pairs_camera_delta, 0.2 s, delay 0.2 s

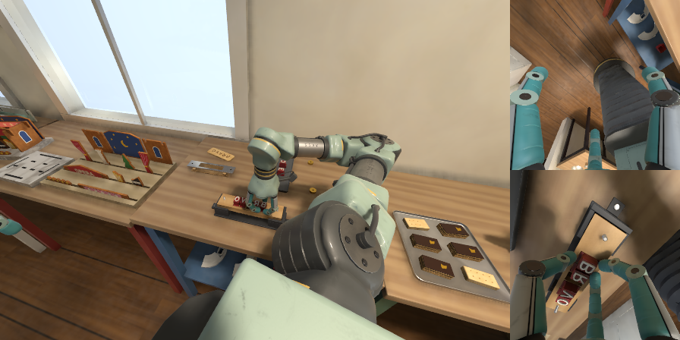R 24 124 616, -2 77 64, -24 62 -75, 29, tips 0 -40 147, 12 8 145, -12 7 145. L -393 129 216, 0 77 63, 46 -56 68, 142, tips 0 82 147, 71 -41 147, -71 -41 147. Base. Head -62 39. Camera 555, 0 -77 -64

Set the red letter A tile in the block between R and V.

R: position x=-1 y=-8 z=-6 grip=+4 thumb thumb_x=+0 thumb_y=+1 thumb_z=+0 index index_x=+2 index_y=+1 index_z=+1 middle middle_x=-3 middle_y=+2 middle_z=+1 | L: position x=+0 y=+0 z=+0 rotation rx=-0.1 ry=+0.0 rz=+0.0 | base forward=+0 left=+0 turn_left=+0.0
